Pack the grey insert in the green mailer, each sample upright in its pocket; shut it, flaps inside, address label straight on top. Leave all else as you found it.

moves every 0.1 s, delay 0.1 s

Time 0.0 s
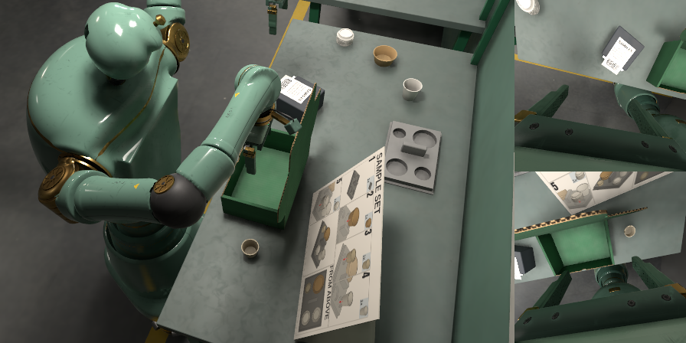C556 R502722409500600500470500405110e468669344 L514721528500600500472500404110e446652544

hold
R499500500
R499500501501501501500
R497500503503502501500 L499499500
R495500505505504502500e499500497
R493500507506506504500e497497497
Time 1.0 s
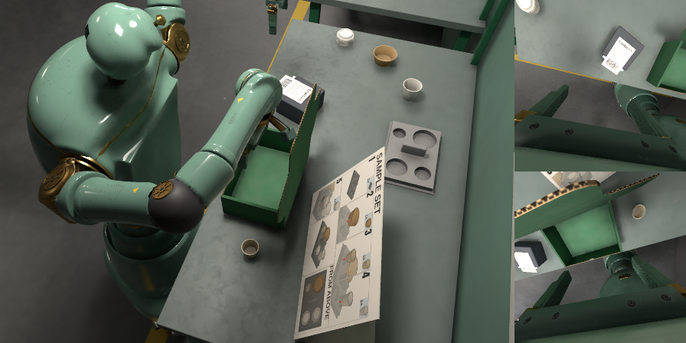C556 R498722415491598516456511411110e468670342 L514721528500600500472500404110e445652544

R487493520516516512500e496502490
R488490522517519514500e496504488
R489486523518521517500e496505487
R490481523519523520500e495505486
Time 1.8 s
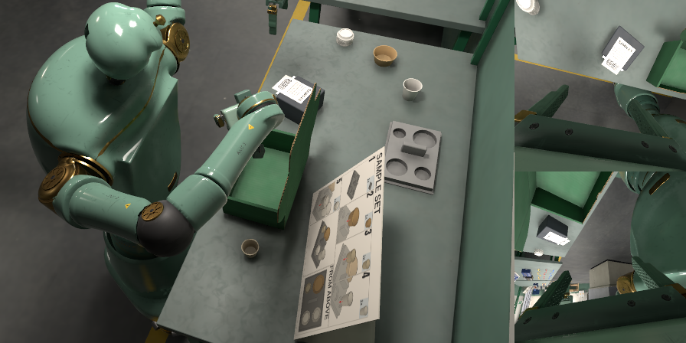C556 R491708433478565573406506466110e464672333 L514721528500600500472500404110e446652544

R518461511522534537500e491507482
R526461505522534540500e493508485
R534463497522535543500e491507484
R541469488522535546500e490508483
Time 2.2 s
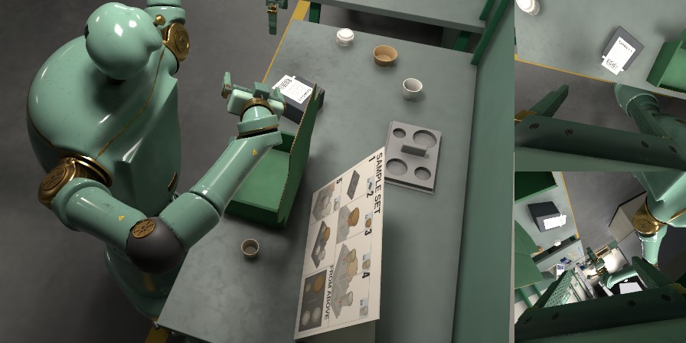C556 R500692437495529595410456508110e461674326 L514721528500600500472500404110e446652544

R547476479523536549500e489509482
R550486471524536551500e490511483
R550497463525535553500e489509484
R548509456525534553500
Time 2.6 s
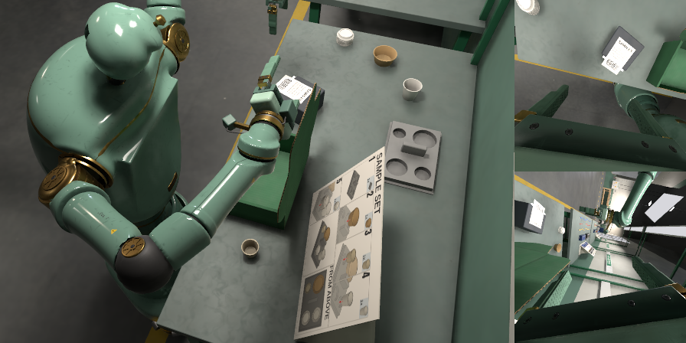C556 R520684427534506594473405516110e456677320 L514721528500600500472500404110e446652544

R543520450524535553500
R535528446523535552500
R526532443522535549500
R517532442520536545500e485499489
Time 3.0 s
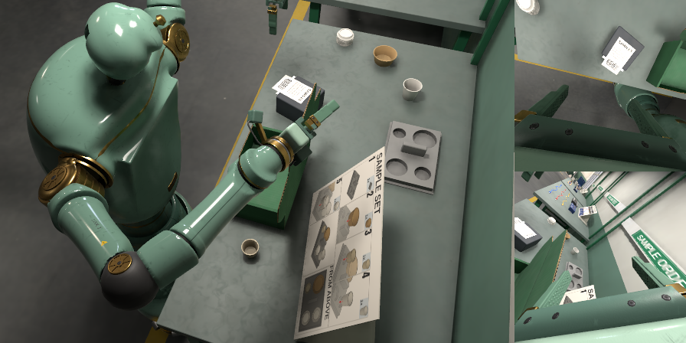C556 R537693406569517571547415475110e451679314 L514721528500600500472500404110e446652544

R506529442518536542500e484495491
R496524442515535539500e482491492
R486517444512534535500e479486493
R478509448510533531500e479484495
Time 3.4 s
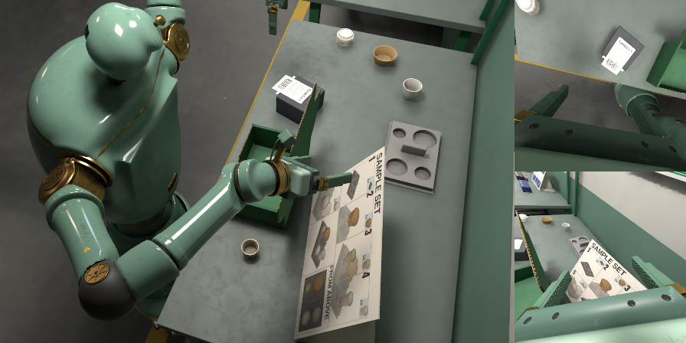C556 R538704381578548540559462429110e444678309 L514721528500600500472500404110e446652544

R472502453507530527500e480484497
R467497459505527524500e480486497
R464494464504525521500e480486498
R463492469504522519500e481487499
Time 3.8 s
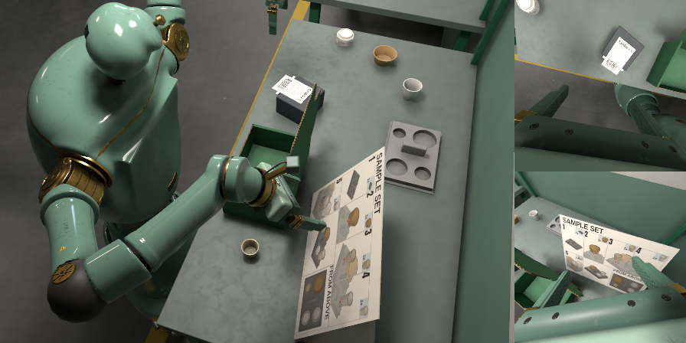C556 R524705360565575513529492405110e432671306 L514721528500600500472500404110e446652544

R462491474503520517500e483488500
R463490478502517516500e484490500
R466490482501514514500e486491500
R469490485501512512500e487493500
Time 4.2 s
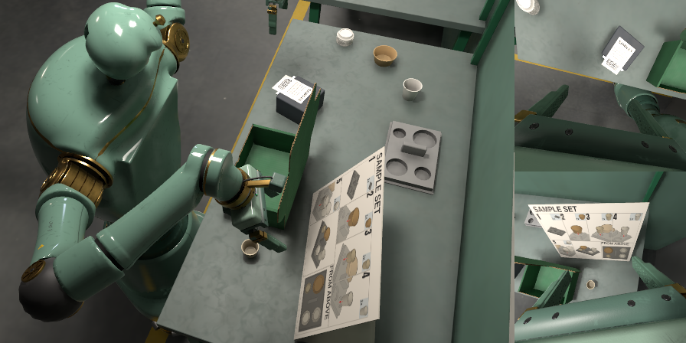C556 R508701351549587502504500400110e425667306 L514721528500600500472500404110e446652544

R471490488500510510500e488494500
R475491490500508508500e490496500
R479492492500506507500
R483494493500505506500
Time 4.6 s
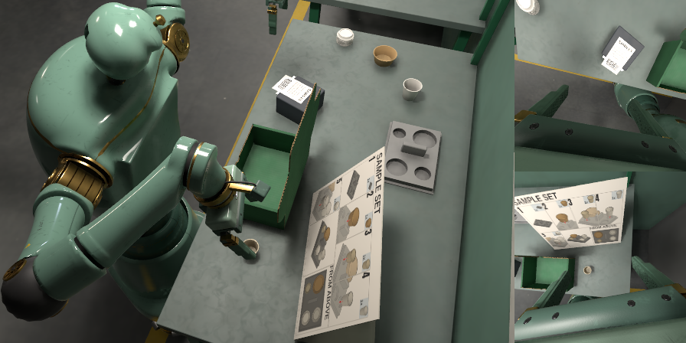C556 R497697346538592498492501400110e420665306 L514721528500600500472500404110e446652544

R487495495500504504500
R492497497
R496498499499501501500
hold
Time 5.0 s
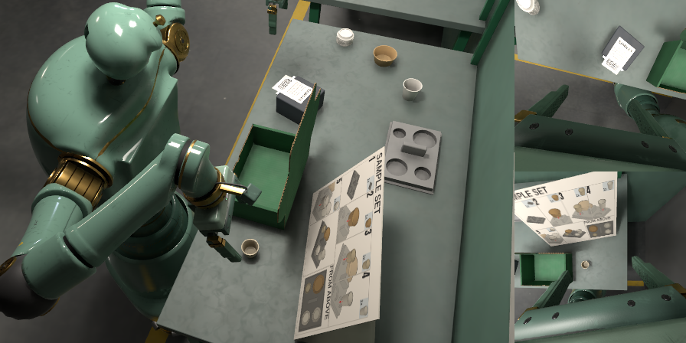C556 R494696345535594496488501401110e418664306 L514721528500600500472500404110e446652544

hold
hold
hold
R499498500 L499498500
R499493500e502498499 L499493500e499494500
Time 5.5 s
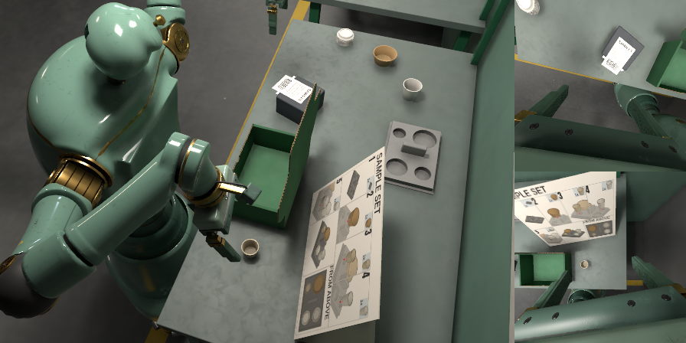C556 R494696345534594496488500401110e418664306 L514721528500600500472500404110e446652544

R498486500e501492499 L499486500e498486501
R498479500e499484501 L498479501500500499500e498480502
R498474501e499479503 L498475501e498477501
R499473501e499478503 L499474500e499477500
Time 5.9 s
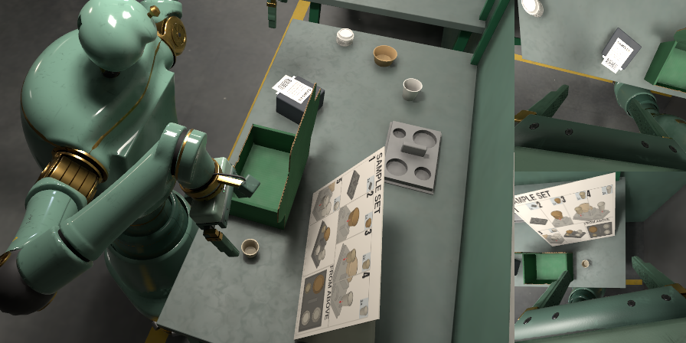C556 R493689345534594496488500401110e418660306 L514713528500600500472500404110e445647544

R500477500e498480503 L500477500e500479501
R500479500e498481502 L500479500e500481502
R500480500e498481502 L500479500e500481502
R500479500e498481502 L499479500e500480501
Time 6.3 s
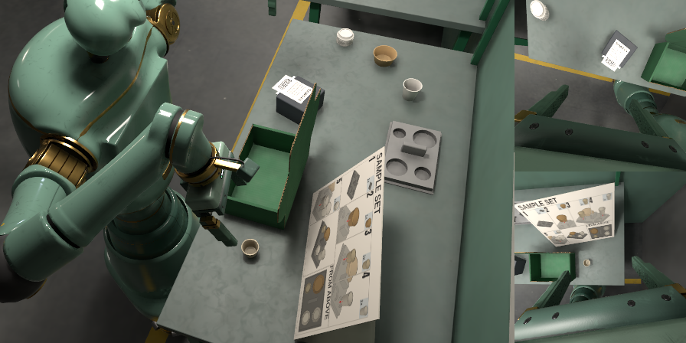C556 R493679345534594496488500401110e418651307 L514703528500600500472500404110e444638544

R500480500e498481502 L499481500e501480501
R500481500e498481501 L500481500e501481502
R500480500e499481501 L501479500e501480502
R500479500e499480501 L500479500e501480501
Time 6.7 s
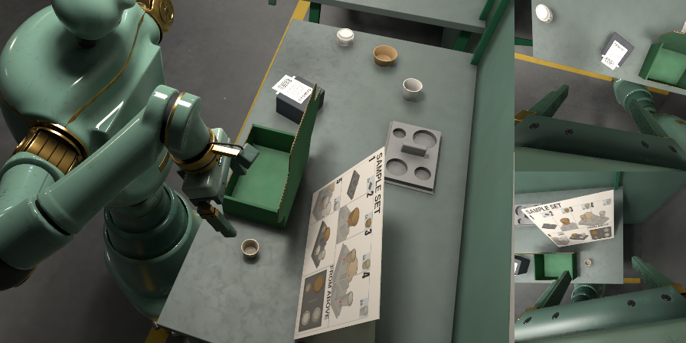C556 R493670345534594496488500401110e417642308 L514695528500600500472500404110e445629545

R500480500e499481502 L500480500e502480501
R500483499e500483500 L500483500e502482502
R501490499e500488499 L500489500500500500500e503486503
Re501495499 L500497500e503494502
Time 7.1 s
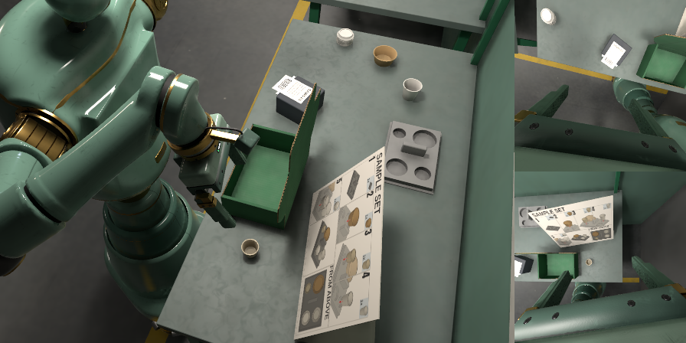C556 R493662345534594496488500401110e417634309 L514687528500600500472500404110e445621545

Le502500501
hold
L500498500500500500500
hold
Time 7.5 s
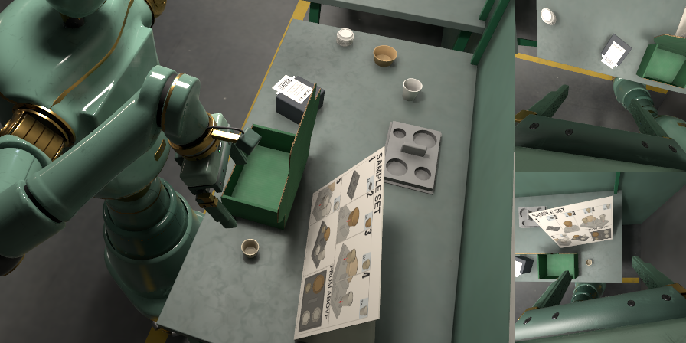C556 R494663345534594496488500401110e417633309 L514687528500600500472500404110e446620546

L500499502500500500470
L504501507500499499500e501510508
L507507512499498498460e502519515
R500499501 L509521514499497497472e503522516
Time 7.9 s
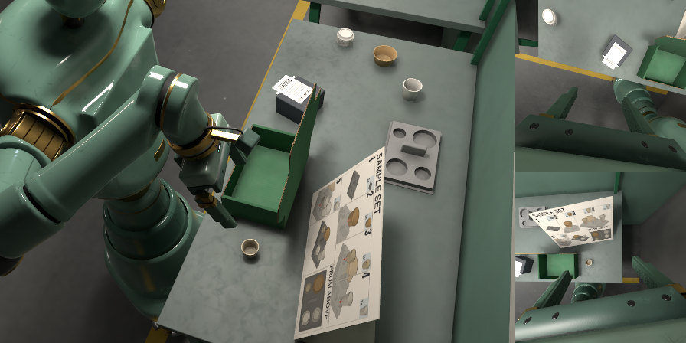C556 R493663344534594496488500401110e417633309 L515688530501600500472500404066e446621547

L509534514499496496500e503523516
L509541510499493492500
L508545507499491488500
L507548506499490488500
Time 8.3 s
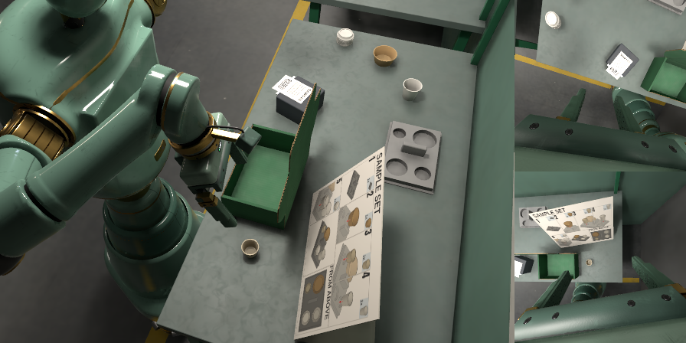C556 R494662345534594496488500401110e417633309 L520702535510600499481501402052e447631554

L507548505499491489500
L506547504499492490500
L505542502499493491500
L503531501499495494500
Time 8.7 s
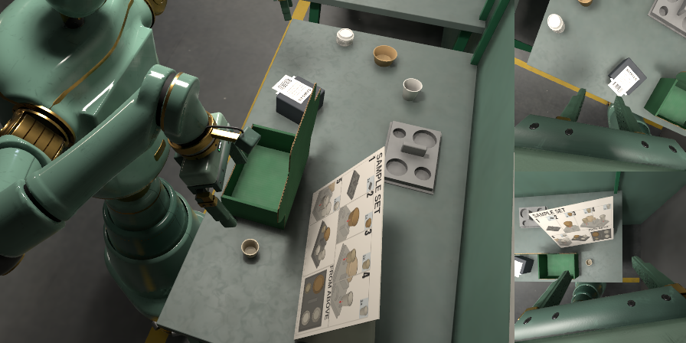C556 R494662345534594496488500401110e417633309 L523723537524597499493501400052e447640559

L501519501499498496500
L500508501500499498500
hold
hold
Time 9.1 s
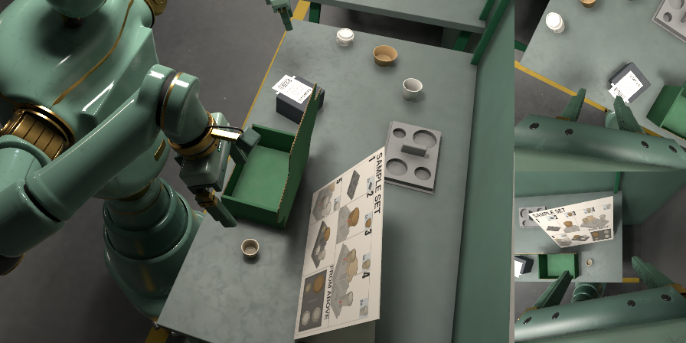C556 R494662345534594496488500401110e417633309 L523730537529596499497500400052e448644560

hold
hold
B501503495
B503508484
B507515470
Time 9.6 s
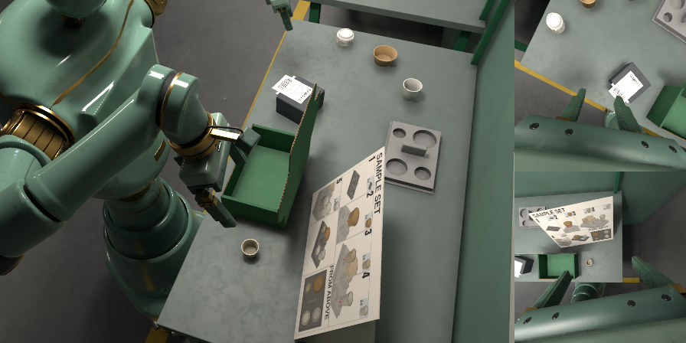C556 R493662344534594495488500401110e417633309 L524730537529596499497500400052e449643560

B510522456
B513529444
B515533436
L500500500 B517536429
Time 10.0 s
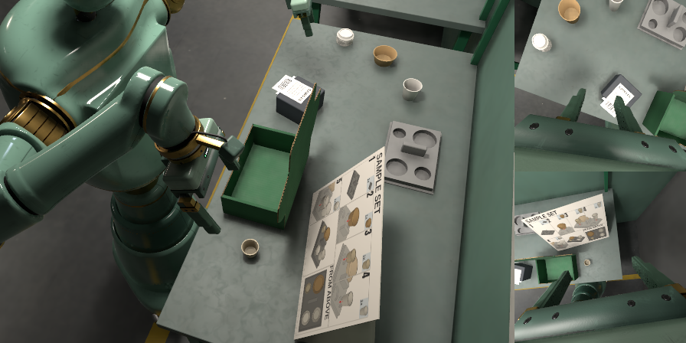C556 R488662341533594491476500403110e408633315 L542730528529596496484500401052e470643561

B518538425
B518538426
B518536429
B516533435
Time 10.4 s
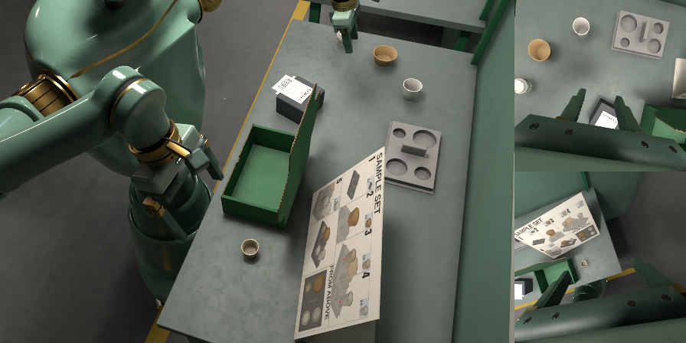C556 R478662337531594484455500411110e394633329 L571730509527596490464500407052e508643556

B513528444
B510522456
B507516469
B504509483
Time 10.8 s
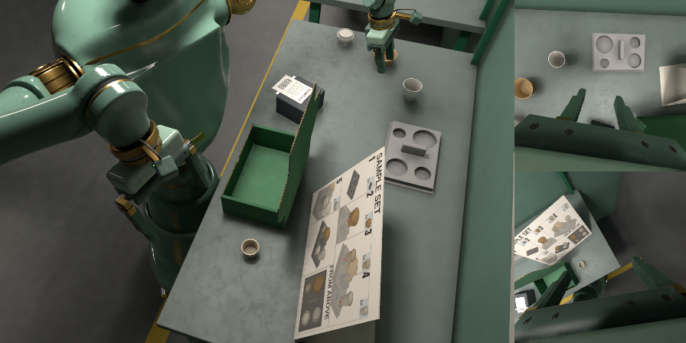C556 R471662335528594479441500419110e386633342 L591730489525596485448500414052e536643546

hold
hold
hold
hold
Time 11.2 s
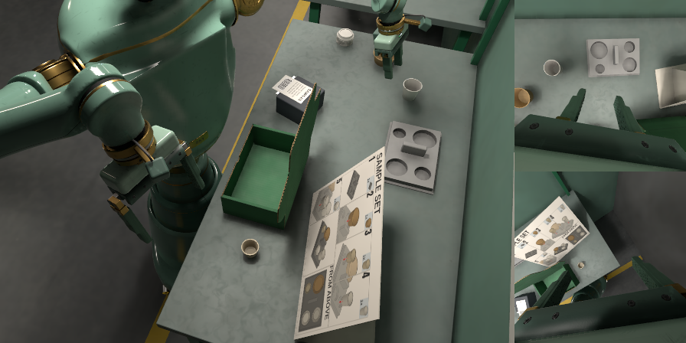C556 R469662335527594479438500421110e385633344 L594730485524596485446500416052e541643543

hold
hold
hold
L501500499
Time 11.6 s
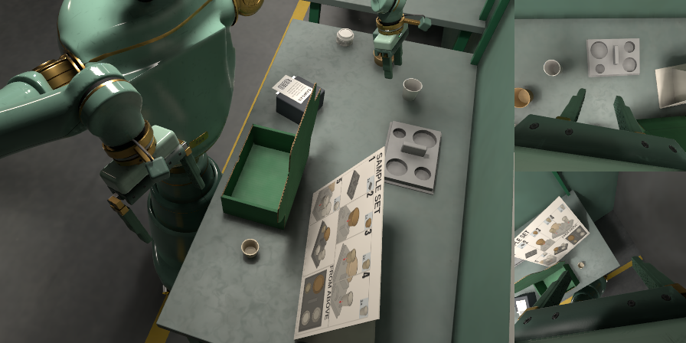C556 R469662335527594479439500421110e385633344 L594730485525596485446500416052e541643543

L508505493501497501500
L516513486501494503500
L520525480501492503500
L522535477501492503500
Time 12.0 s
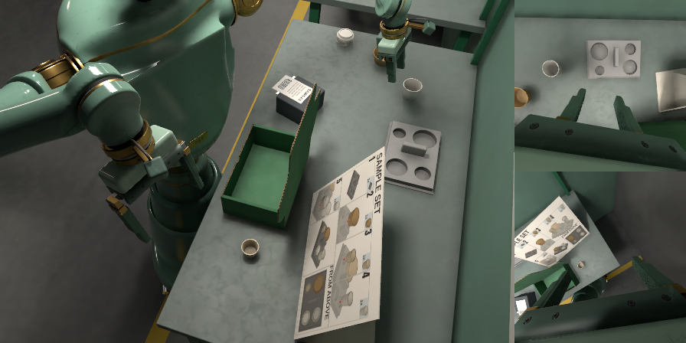C556 R469662335527594479439500421110e385633344 L597732482523596486449500414052e546649542

L522541478502492503500
L520543480501492502500e507601478
L519544477501493501500
L519543474501495501500
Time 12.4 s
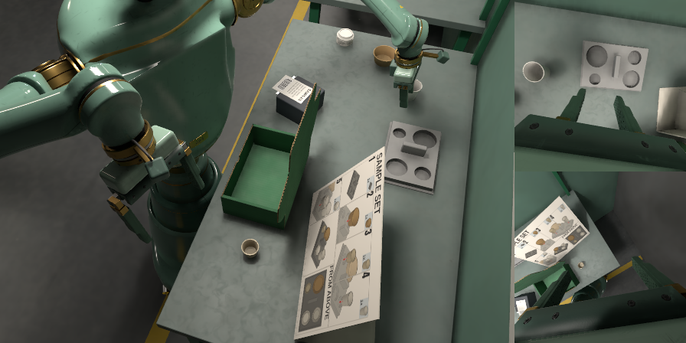C556 R469662335527594479439500421110e385633344 L606749473519598490460499409052e552687535

L519542473501496501500
L518539474501497500500
L516530478501496500500
L512519483501496501500
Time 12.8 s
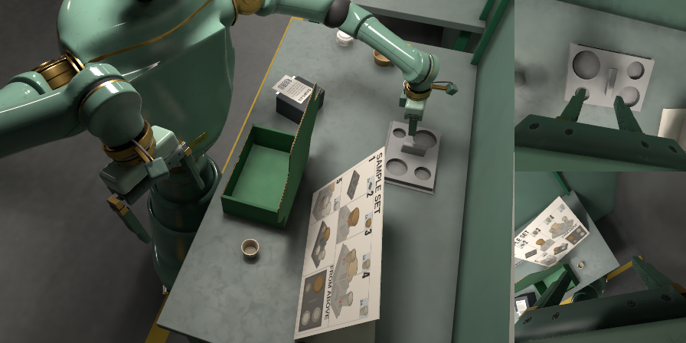C556 R469662335527594479439500421110e385633344 L615767462517598493466499406052e554707517

L507509490501497500500
hold
hold
hold
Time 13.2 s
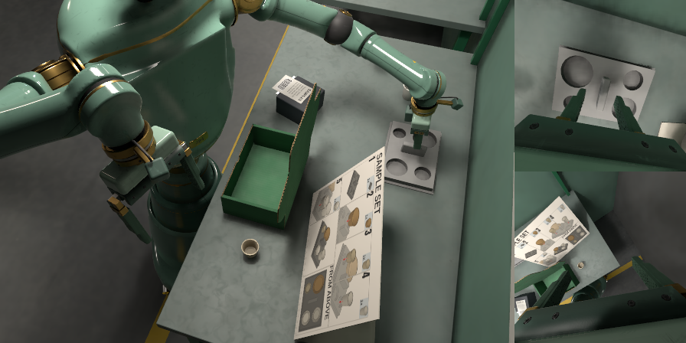C556 R469662335527594479439500421110e385633344 L618772457516599495470500405052e555711508

hold
hold
L500506496
L500513493
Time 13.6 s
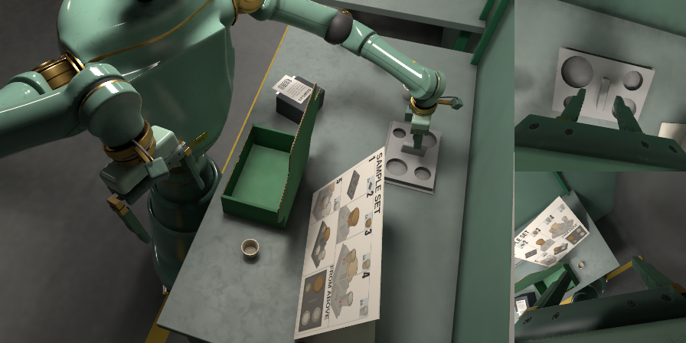C556 R469662335527594479439500421110e385633344 L618772457517598495470500405052e555711508

L499519494
L499521498
L499520500
L499516501
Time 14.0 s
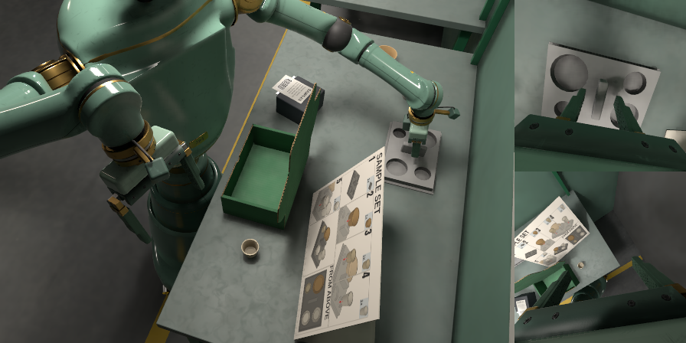C556 R469662335527594479439500421110e385633344 L618781455517598495470500405052e554714503

L500509500
L500503500
hold
L500499501500500500460
L500500500500500500460
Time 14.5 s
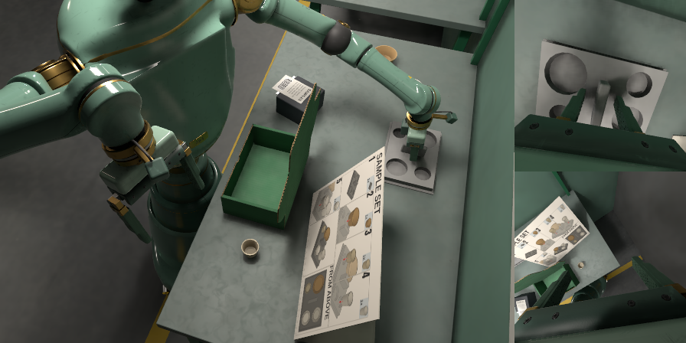C556 R469662335527594479439500421110e385633344 L618784455517598495470500405052e553715502

L499500500500500500460
L499499500500500500478
hold
hold
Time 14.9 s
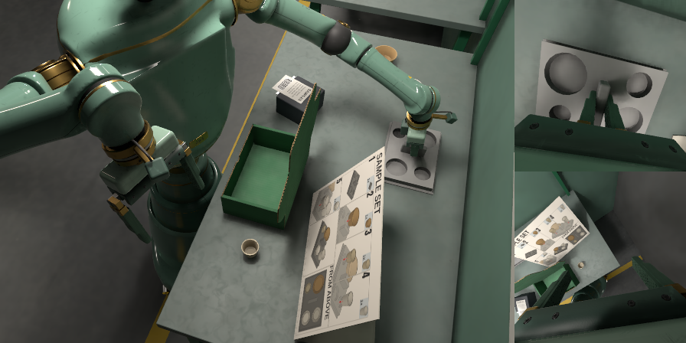C556 R469662335527594479439500421110e385633344 L618784455517598495470500405016e553715502

hold
hold
L500490501
L499479503500501500500
L493471509500504501500
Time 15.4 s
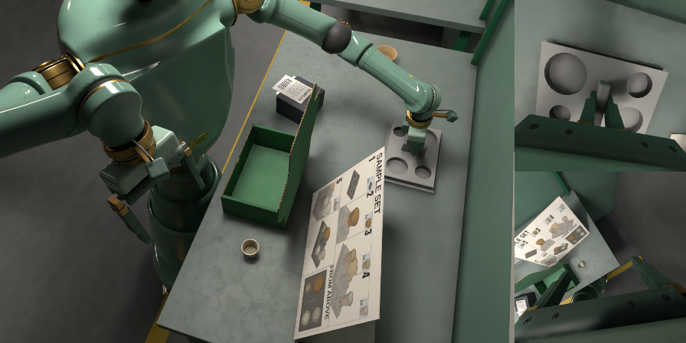C556 R469662335527594479439500421110e385633344 L618781455517598495470500405015e553715502

L485467514500507501500
L476465511
L470467505
L468469500
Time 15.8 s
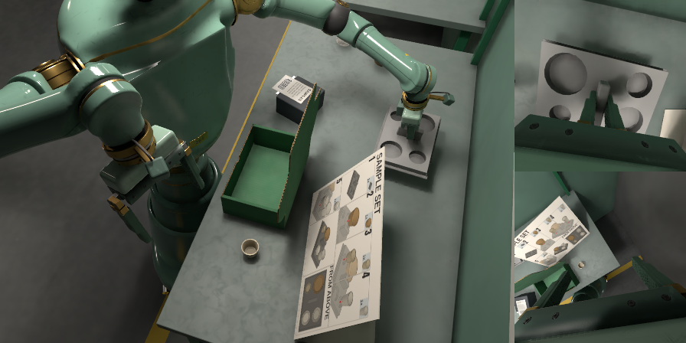C556 R469662335527594479439500421110e385633344 L611768459517598494464500407015e554709515

L469471498500499501500
L476478498500498501500
L484486499
L492493500
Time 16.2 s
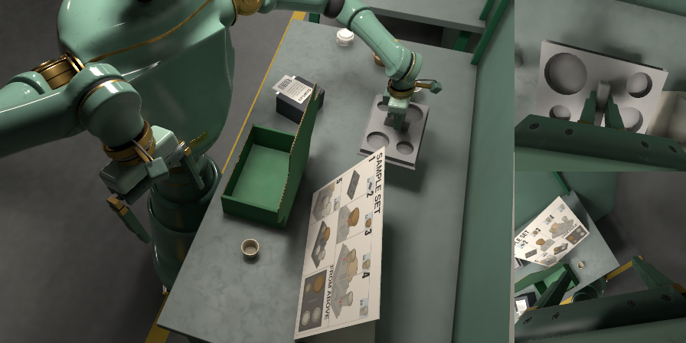C556 R469662335527594479439500421110e385633344 L599757459516598494465501406015e554702524

L497497500
hold
hold
B500501501
B496504509
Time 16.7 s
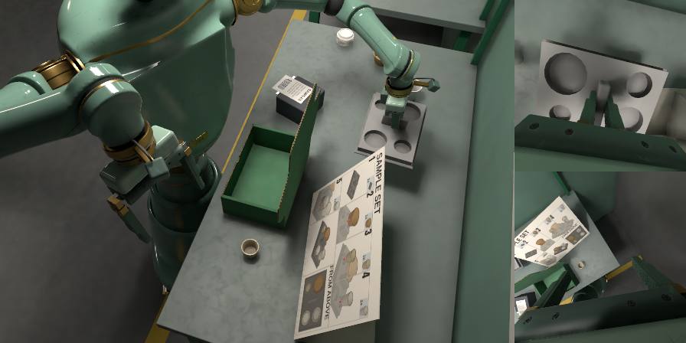C556 R469662335527594479439500421110e385633344 L598756459516599495465500406015e554701525

B489511522
B481518537
B475523549
B472525556
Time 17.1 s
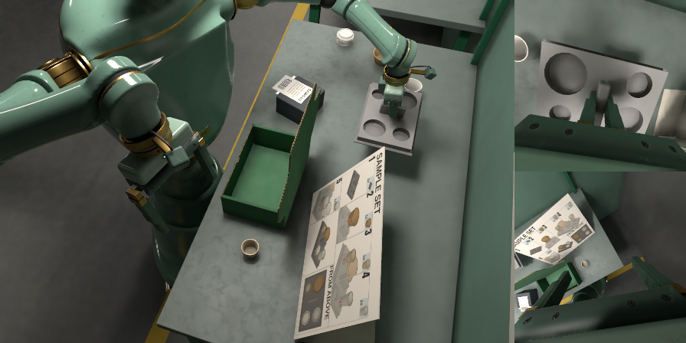C556 R479663346529594481445500416110e397633349 L598756480516599496473501404015e547701547

B472525556
B475523550
L499499499500500500500 B480518540
B487512526
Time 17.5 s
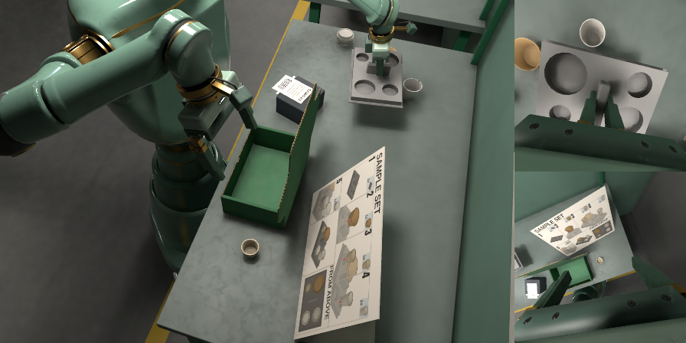C556 R494662367531594485457500410110e410633357 L593756516517599498487500401015e535701571

hold
hold
hold
hold
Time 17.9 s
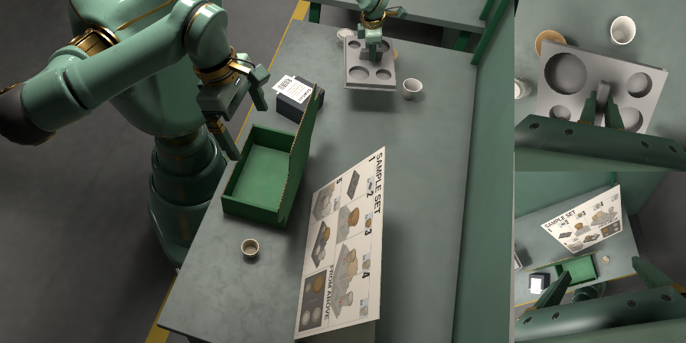C556 R499662374532594486461500408110e415633360 L590756528517599498491500400015e530701580

hold
R498507503500500501470 L487499498500504500500
R498517502501499503460 L473498493500508500500
R497531502502498504474 L459497489500513500500
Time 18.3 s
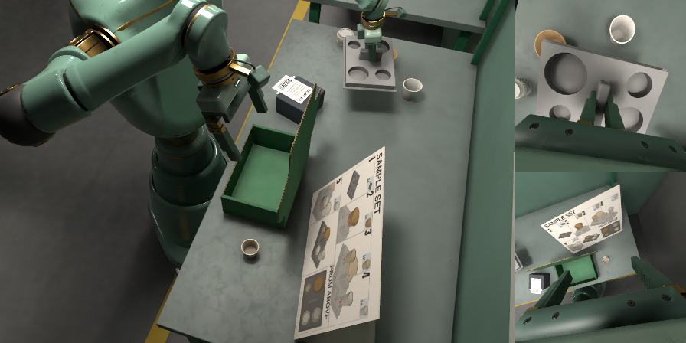C556 R498663375531594486462499408092e415634360 L589756527517599498489500401015e530700581

R496543503502498504500 L451497488499517500500
R496551503502497505500 L448498488499519500500
R497553503502497505500 L449499488500518501500
R497553502502497504500 L447501488501515504500
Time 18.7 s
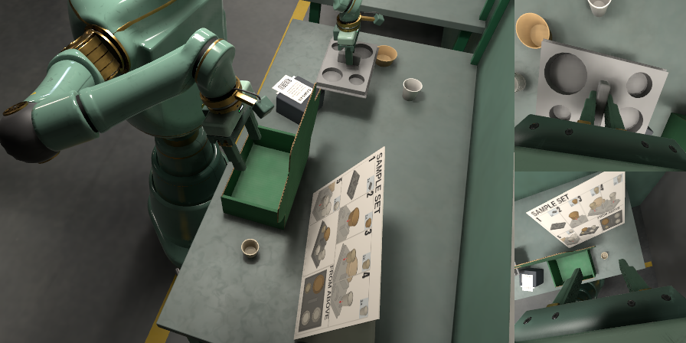C556 R497684376524597490465499406066e417643356 L567756522517598494464500407015e525689589

R497553501501497504500 L444502488503513507500
R497552501501497504500 L445502483504512508500
R497552502502497504500 L448501475504510508500
R497553502502497504500 L454499465503505506500
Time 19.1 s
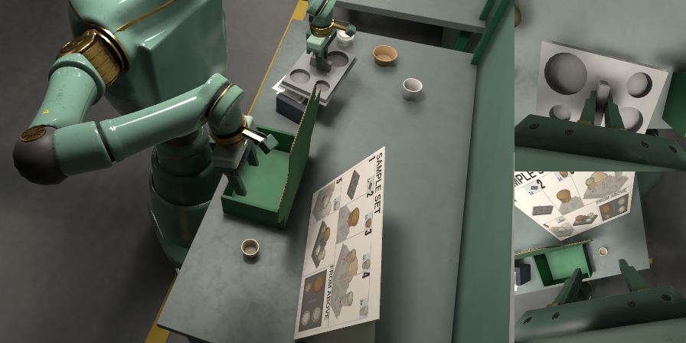C556 R496704376519598493469499405066e418651353 L547757517509600495448500414015e525692589

R497553501502497505500 L461495457502500503500
R497553500502498504500 L466493453501496501500
R497552500501500503500 L469492452500493500500e518534444
R496552500501502503500 L470492451499492499500
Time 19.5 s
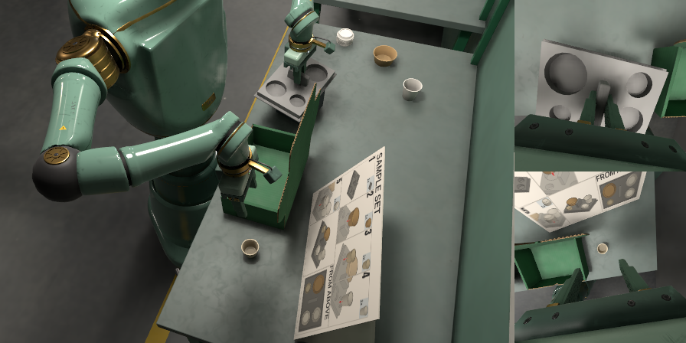C556 R495727377512599496473500404066e422661352 L530755500504600498447501415015e530710573

R496552499501502504500 L472491450499493499500
R498553499501502504500 L474492449499493500500
R500553500501501504500 L475493448499492500500e519494432
R501552501501500504500 L476495448499491500500e517486433
